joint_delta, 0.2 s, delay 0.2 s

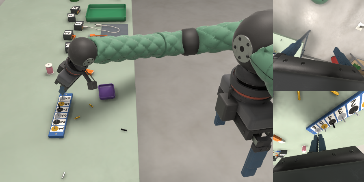R joints 59 38 -47 84 35 -93 59, 986 -383 57, 42 -27 -87, 53 85 0, 4. L joints 103 44 -84 119 106 -98 77, 630 118 284, 0 0 -100, 0 100 0, 110. Torso joints 616. Camera 864 421 686, -13 -76 -64, -98 17 0

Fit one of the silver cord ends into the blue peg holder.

R497500500498499504500496
